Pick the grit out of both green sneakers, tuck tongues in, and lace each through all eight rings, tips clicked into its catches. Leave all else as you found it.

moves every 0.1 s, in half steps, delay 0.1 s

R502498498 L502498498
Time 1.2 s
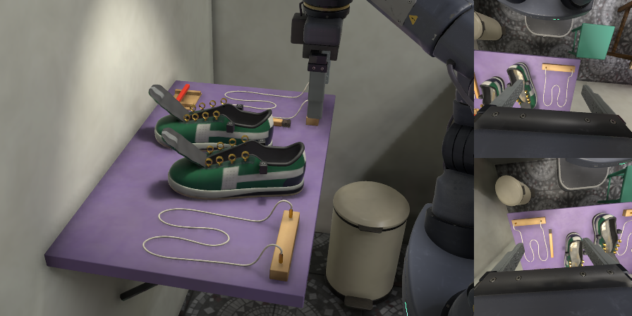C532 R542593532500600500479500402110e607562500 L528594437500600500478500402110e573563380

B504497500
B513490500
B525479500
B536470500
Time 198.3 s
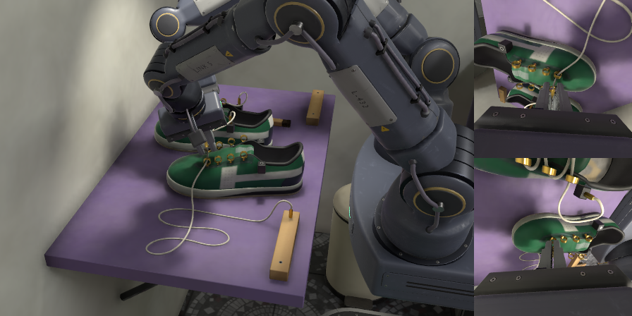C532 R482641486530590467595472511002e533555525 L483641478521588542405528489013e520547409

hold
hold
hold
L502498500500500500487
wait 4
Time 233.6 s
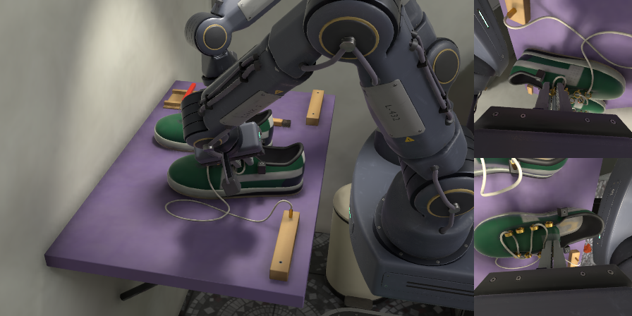C532 R501639477528596493596472492002e545544512 L500640467526573564404528507013e529544392

R502490528 L503486492498500504500
R502490526502498500500e508494503 L514490497497500510500
R501490518506498500500 L531494506491498519500
R501490512508498499500 L545496513486496529500
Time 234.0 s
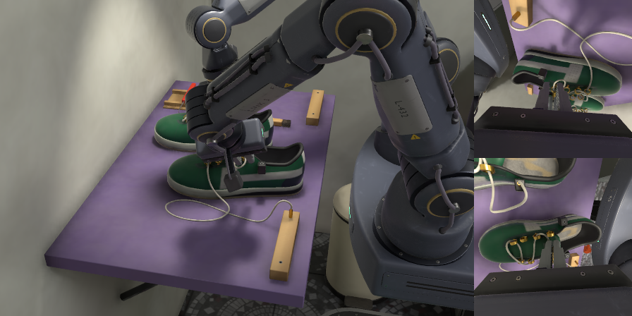C532 R501638482528596495596472492002e546542513 L502639466520576562402521506013e534541392

R501490508510498501500 L551500516486496533500
R501490508510496501500 L547504519486498531500
R499486510514496499500 L531510514489498521500
R495480516520494499500 L517516511
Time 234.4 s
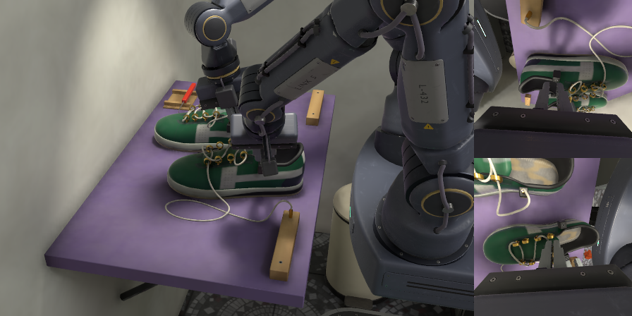C532 R500635484528596503596472492002e547542511 L511640469502584555400501503013e545536393

R495474520522494500500 L504514506
R498468526518494503500 L502508504
R502464528513494507500
R504464526505496510500
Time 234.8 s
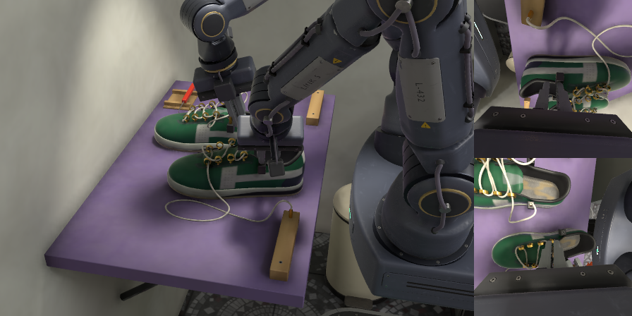C532 R499629488526595517597475493002e549541509 L512641470502584555400500503013e544536394

R506466522499498512500
R505468520497498512500
R506466522499498512500
R504466522499498514500
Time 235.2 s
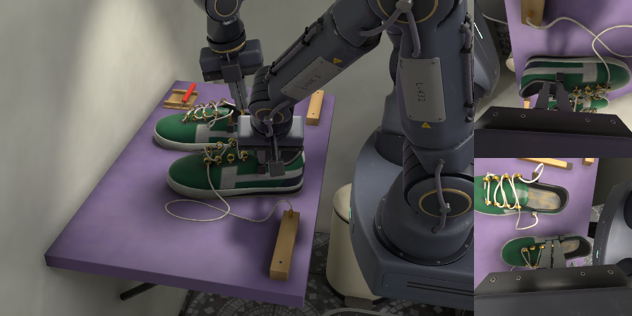C532 R500623492517597516598484495002e556537513 L512641470502584555400500503013e544536394

R504466522499498514500
R505464520497498512500
R505464520497498512500
R503464520497498512500
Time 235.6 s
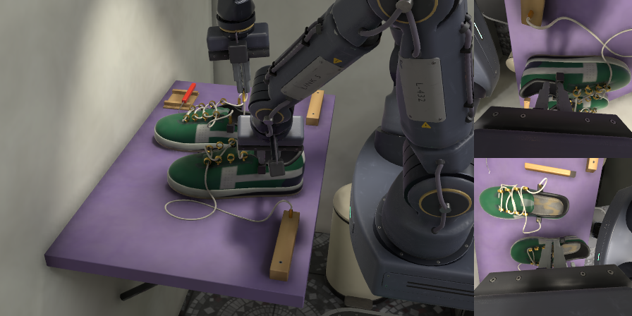C532 R501616496508599515600493496002e564533519 L512641470502584554400500503013e544536394

R505470518499498512500
R505478514497498508500 L502498502
R508496493484502501500 L500482496500500498500
R511520465461506493500 L493454484499500492500
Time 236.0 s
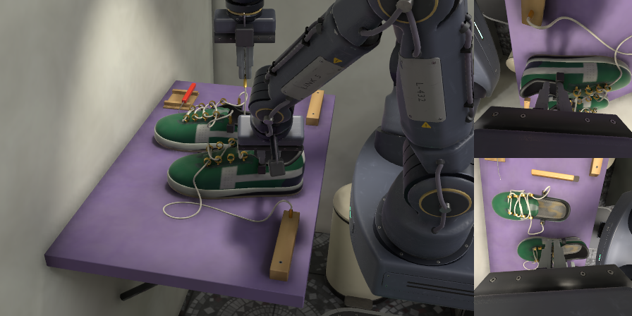C532 R501611499502599512600499497002e569532522 L512641470502584554400501503013e544536394

R516538443445508486500 L485432465497500482500
R515542435437508485500 L476426444496500470500
R517544431435510483500 L472434442496502466500
R515542431435510483500 L477448458496502468500
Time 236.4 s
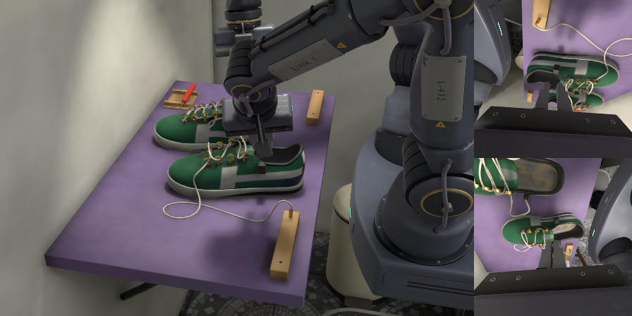C532 R504620485512594468599486494002e565534529 L507626460517584552402518503013e551535391

R515538437437508485500e458524527 L487470489496502478500
R516534441439508484500e452528528 L498492522
R513524455453508487500 L505508538500500498500
R508514473471506492500 L508516533
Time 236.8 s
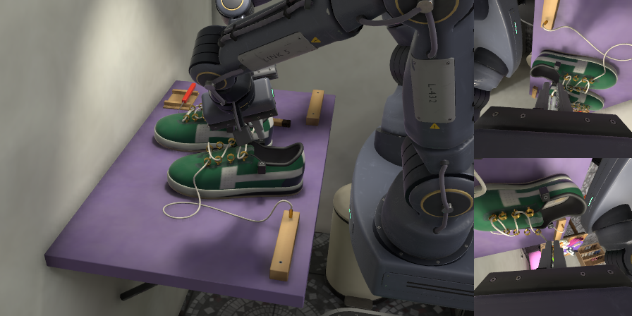C532 R507627474518572433596473497002e556539535 L505623462525582551404528503013e546536393

R505506486486502497500 L508518524
L507516514
R502498498498500500500 L505510508
hold
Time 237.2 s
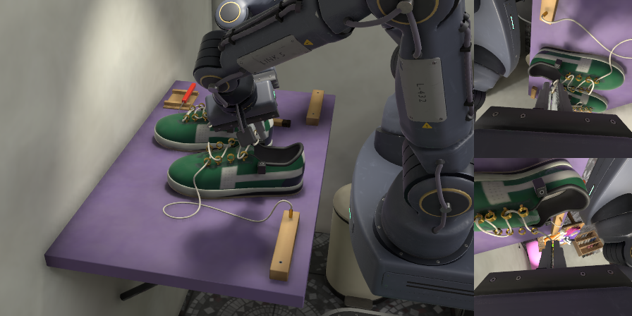C532 R507628472518567428596472497002e554540536 L506627465525582551404528503013e543536394

hold
hold
L502498500500500500487
hold
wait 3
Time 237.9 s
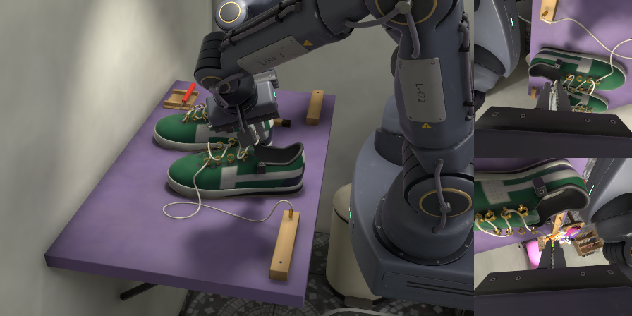C532 R507628472518567428596472498002e554541536 L506627465525582551404528503005e543536394

hold
hold
hold
R502500500500500500511
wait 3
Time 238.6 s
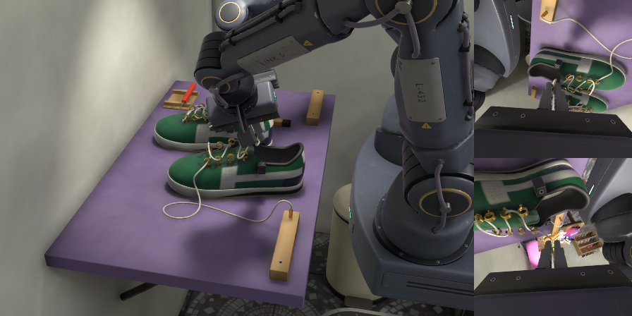C532 R507628472518567428596472498012e554541536 L506627465525582551404528503005e543536394

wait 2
R503498508
R501496520
R506490534504500504500 L502500500496494498500
R515482545509500507500 L502500500489486493500
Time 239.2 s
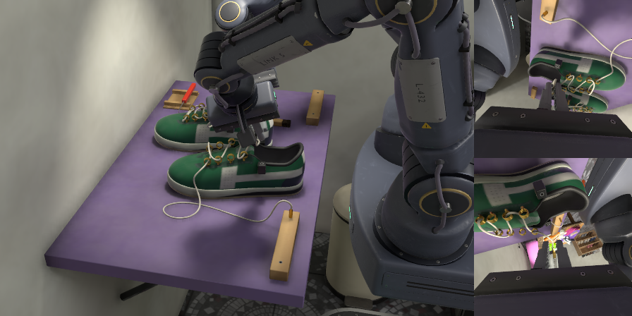C532 R507628474518567428596472498013e556540537 L506627465525582551404528502005e543536394

R529472546515498513500 L504502502477474486500
R543464539524496520500 L506504502464460479500
R546462529526496522500 L508506503456450473500
R544464525526496522500 L510506501452446469500
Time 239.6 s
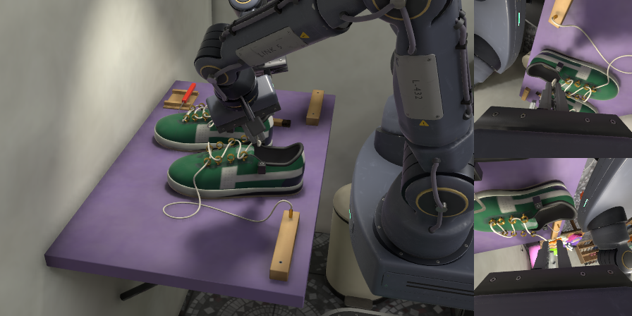C532 R512623482512576436598481496013e567535539 L507627466525587542408535481005e543536397

R534472520521496516500 L508504501452446469500
R527478514517498513500 L508502503452446471500
R521482511513498509500 L510502503452444471500
R517488507508498505500 L512502503454446471500
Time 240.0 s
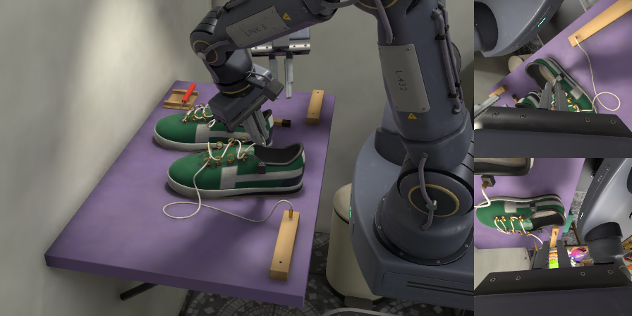C532 R520617487502586450600495496013e586532540 L508628466533593519437536432005e537536408

R510492505504498504500 L510502503454446471500
R508494503504500504500 L510502503452446471500
R508492503504500504500 L512502505454448471500
R510494501504500504500 L512506505462456477500
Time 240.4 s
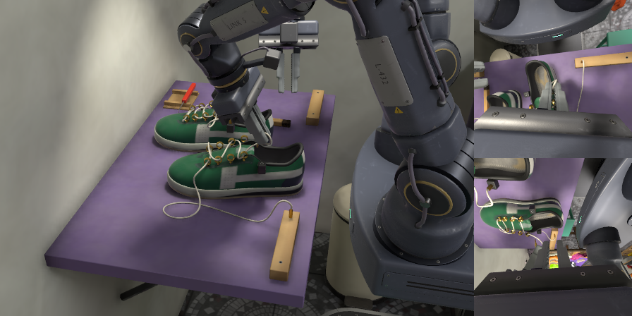C532 R522615488500588453600499497013e589532541 L510629467547588503475517405005e530539418

R508496501 L508512503473468482500
L506520502483480489500
L504524500492490495500
R502498500 L502520500
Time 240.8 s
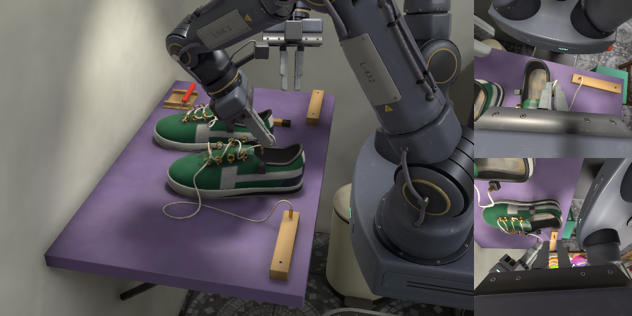C532 R523614488499589454600500497013e591532541 L512632468557582498496500400005e526542424

L502512498
L502504498
hold
hold
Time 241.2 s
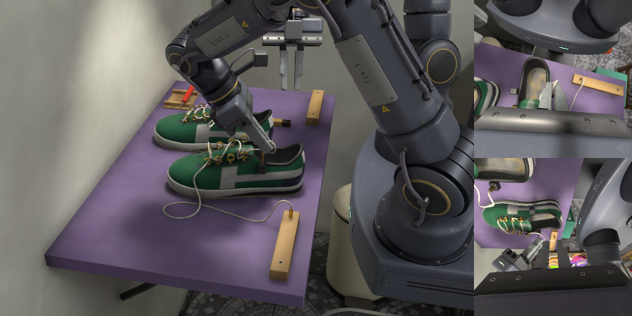C532 R523614488499589454600500497013e591532541 L512635468557582498497500400005e525542424

hold
hold
R502500496
hold
R502498498
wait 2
L502504500
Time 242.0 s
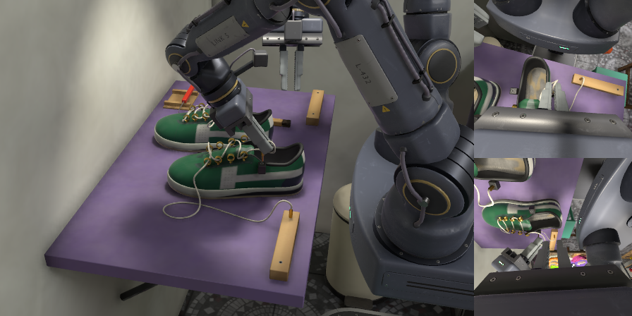C532 R523614488499589454600500497013e591532541 L512635468557582498497500400005e525542424

L502508500500498502500
L500510500
L500510498
L502508498
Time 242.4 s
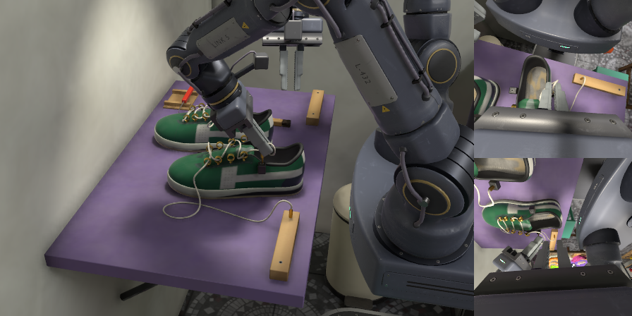C532 R523614488499589454600500497013e591532541 L511636468557582499498500400005e525543424

L502506500
hold
L502504500
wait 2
L502506500
L502510500
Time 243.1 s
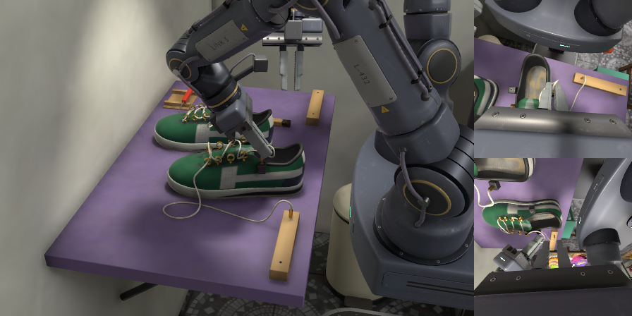C532 R523614488499589454600500497013e591532541 L511637468557582499498500400005e524543425

L502514500
L502516500
L502520500
L502524500
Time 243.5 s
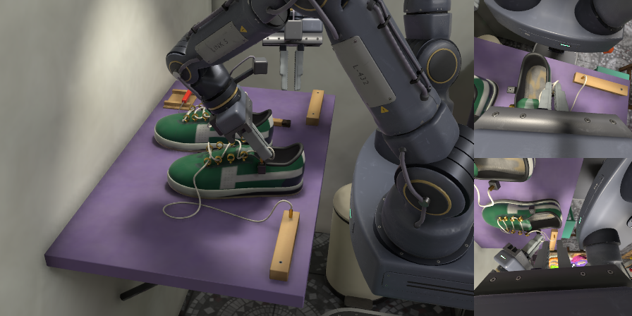C532 R523614488499589454600500497013e591532541 L511638468557582499498500400005e524543425

L504524498
L504518500
L504516500
hold
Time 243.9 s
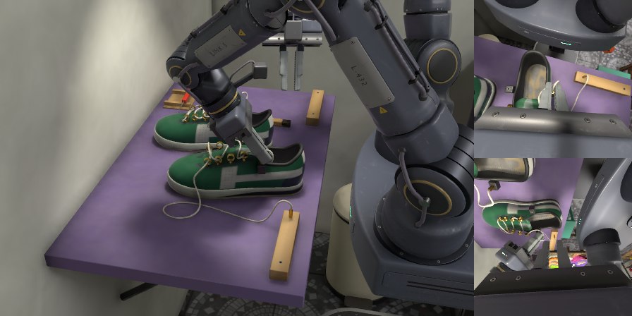C532 R523614488499589454600500497013e591532541 L511640468557582499498500400005e523544426

hold
L504510500
L502500500500500500500
hold
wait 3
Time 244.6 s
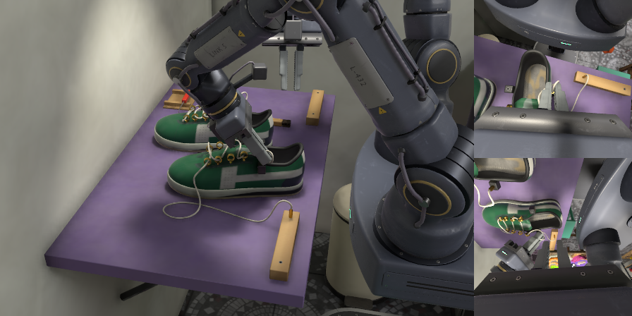C532 R523614488499589454600500497013e591532541 L511641468557582499498500400005e523544426

L502498500
hold
hold
L502498500500500500513
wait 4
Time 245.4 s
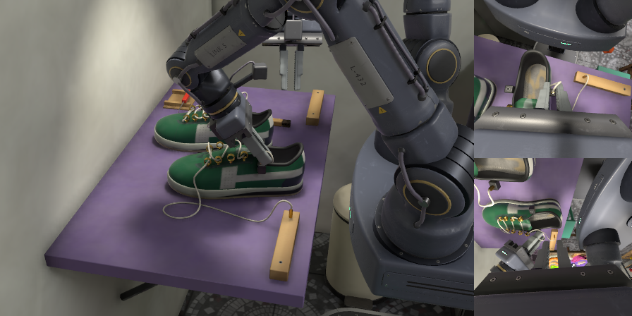C532 R523614488499589454600500497013e591532541 L511640468557582499498500400018e523544426

L502500498
hold
L500498498
L494496498
L488482499500502506500
L482462499501502516500
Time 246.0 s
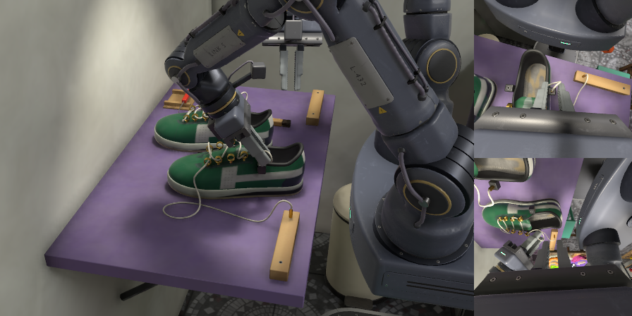C532 R523614488499589454600500497013e591532541 L510640468557582499498500400018e523544426

R496502498500498500500 L484446495500496524500
R488506499498498498500 L487440487500488530500
R466516500493498492500 L498456472500476524500
R442526502489498485500 L509480453501462512500
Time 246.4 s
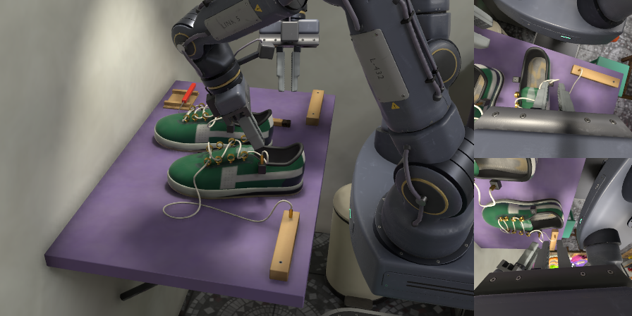C532 R520616488501588453600497498013e586532540 L507628465540592503506500400018e535537418

R422536502487496481500 L518506441502450496500
R418540502485496481500 L523520436507446483500
R422538504485496483500 L526530440514450473500
R430536503485496485500 L524536448521454464500
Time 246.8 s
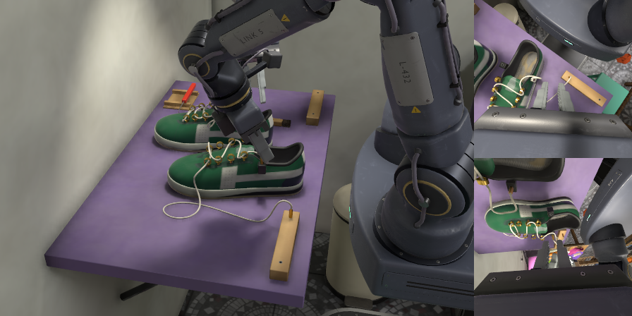C532 R503623489515581444599484502013e561538537 L511632453544587522541502409018e540535407

R438534503487496487500 L523544456529460456500
R442534502489496489500 L523552460536462447500
R450530502491496491500 L520550466538468447500
R458526501491498493500 L516544473537474453500
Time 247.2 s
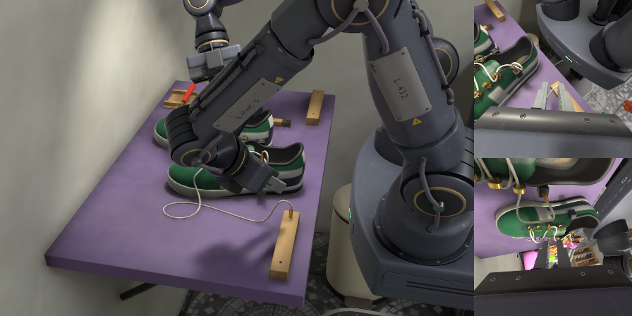C532 R490631490524575438597475507013e544548537 L515642444560559554565502424018e525544402

R472520502494498494500 L513532481528480466500
R482512501496498496500 L509522487518486477500
R492504501 L506510494509494487500
hold
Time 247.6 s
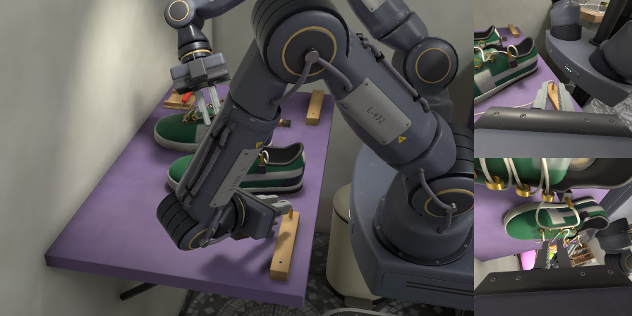C532 R485634490527572436596472509013e538553537 L517647441563538568573500432018e514554397

R502500502 L502500500
hold
hold
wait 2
R502498502
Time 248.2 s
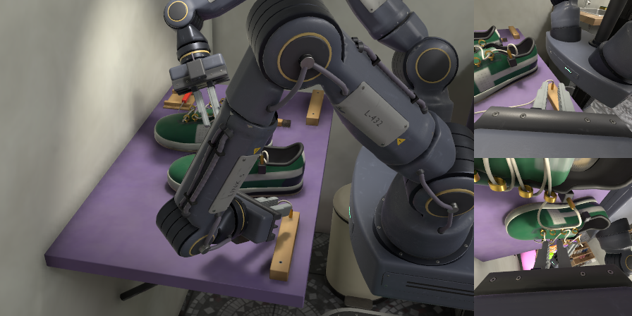C532 R485634490527572436596473509013e538553538 L517647441563538568573500432018e514555397

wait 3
L506504504
L511510509
L515516515
L517518519
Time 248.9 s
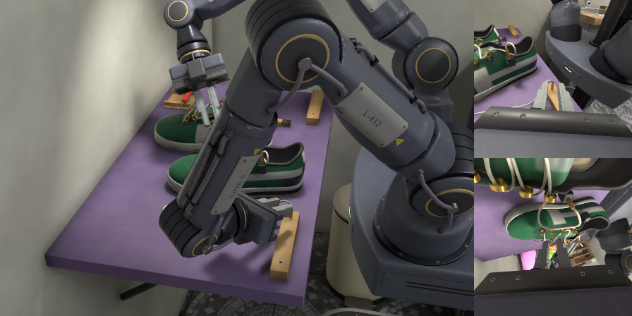C532 R485634490527572436596473509013e538553538 L518649443563538568573500432018e513556398

L519516519
L519512517
L515508513
L509504509
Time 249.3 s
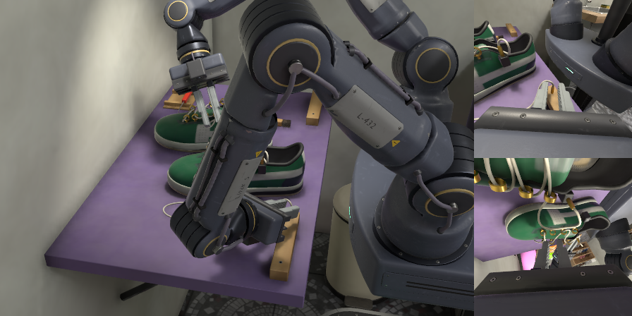C532 R485634490527572436596473509013e538553538 L521652446563537568573500432018e511557399

L504502506
hold
L502500500
hold
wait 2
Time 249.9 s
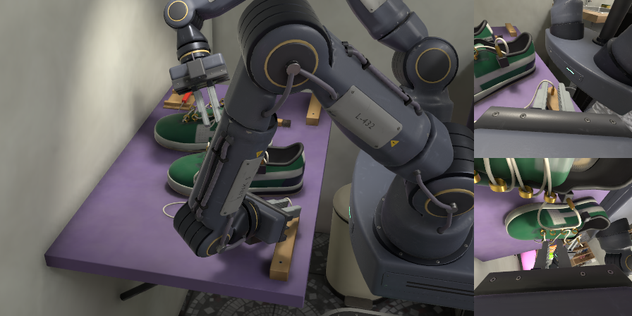C532 R485634490527572436596473509013e538553538 L522653447563538568573500432018e511557399

L502498500500500500482
hold
hold
hold
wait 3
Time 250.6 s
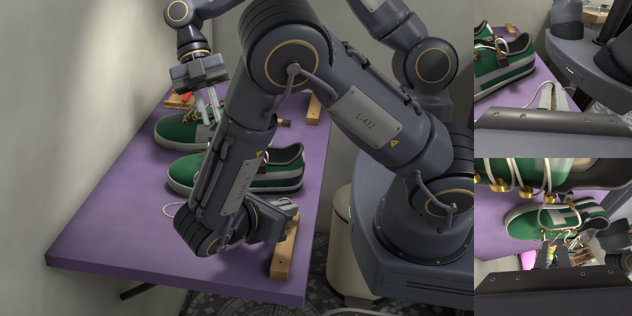C532 R485634490527572436596473509013e538553538 L522653447563537568573500432005e511557399

hold
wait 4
L502490500
L502478500500500502500
R502498500 L500458500500504502500
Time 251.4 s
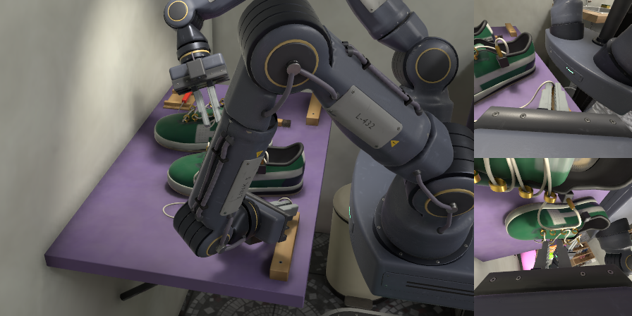C532 R485634490527572436596472509013e538553538 L522652447563538568573499432005e512556399

L496446500500510506500
L484454497497526518500
L469466494494546532500
L457472493491560541500
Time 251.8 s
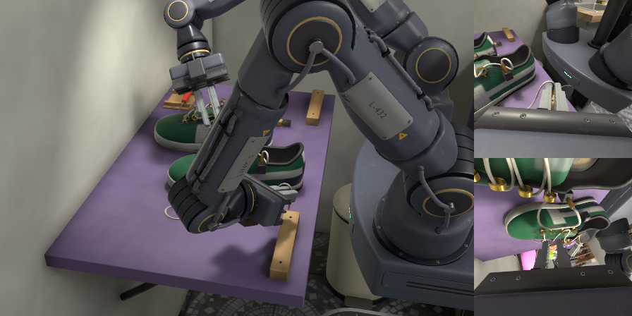C532 R485634490527572436596473509013e538553538 L519643446568545558563505423005e519548402

L453474493491566547500
L447476492490570549500
L445476490492572549500
L441476494494570549500
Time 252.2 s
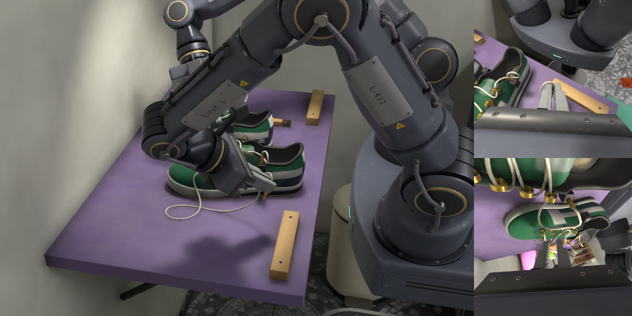C532 R485634490527572436596473509013e538553538 L509638445568571521517513402005e523544409

L440478500500570548500
L440482508507568546500
L439486514515570541500
L439488522523570536500
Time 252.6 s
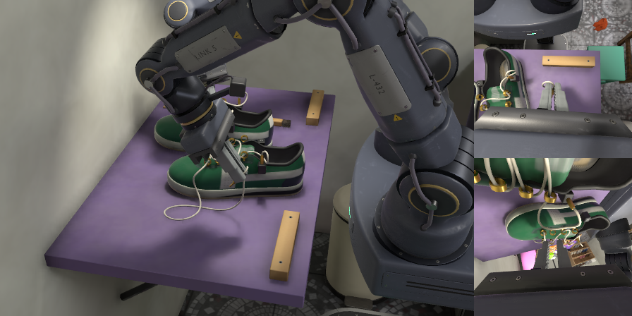C532 R485634490527572436596473509013e538553538 L498634445547588496470512405005e527541412

L442492528528570532500
L442496536534570530500
L441498542538572527500
L443498544540572523500
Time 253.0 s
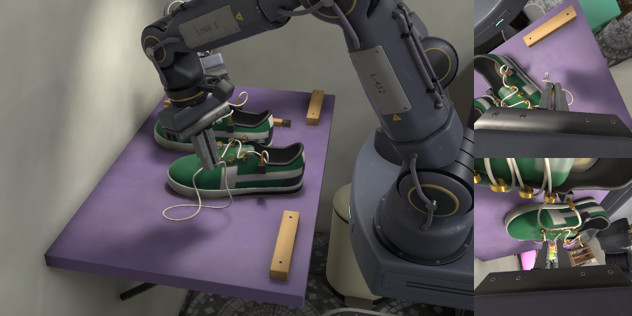C532 R485634490527572436596473509013e538553538 L483633452520598499420516442005e528541409

R502500500 L449498544538570521500
R504504500 L465498545531560518500
R506508500 L483500545525548510500
R506514500 L511502547512530499500
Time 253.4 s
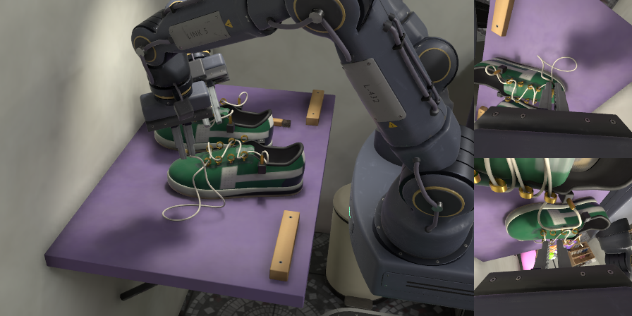C532 R485634490527572436596473509013e538553538 L474632460511598515402513483005e525543407

R508520499 L536506548499514490500
R510526499 L554508548489500483500
R510526499498502500500 L561510546484494479500
R508520499 L553518536483494481500
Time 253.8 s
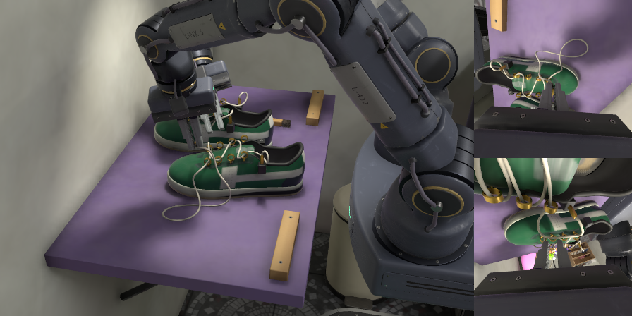C532 R487639490527572436596473509013e536555538 L481634471520597514402521495005e520546413

R506512500e494504494 L538524523483498487500
R504506500 L523522510487500493500
L512516503492500499500
hold
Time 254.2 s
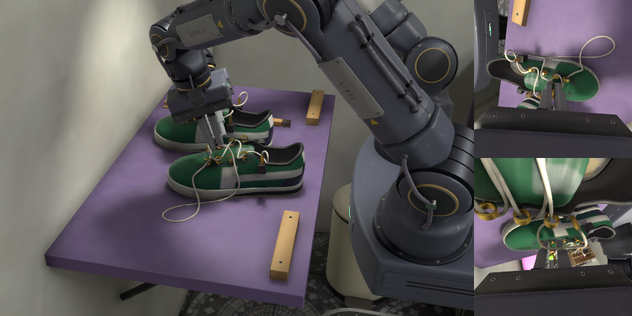C532 R488642490526571435596473509013e536555538 L488638476528596504404528492005e518548420

L502502500498500500500
hold
L502500500
hold
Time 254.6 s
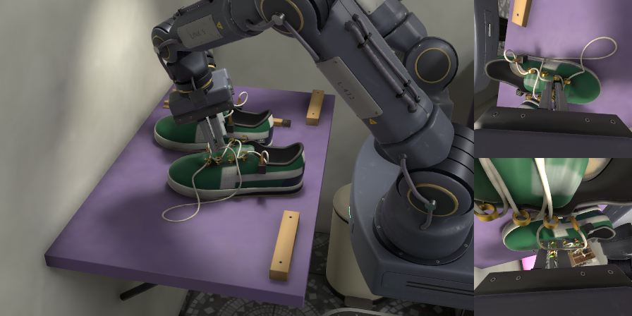C532 R488642490526571435596473509013e536555538 L488639476528596503404528491005e517548420

L502504504502500500500
R502500498502498500500 L503508508504498500500
R502506496 L503512512508496501500
R504510496 L505510514510496501500
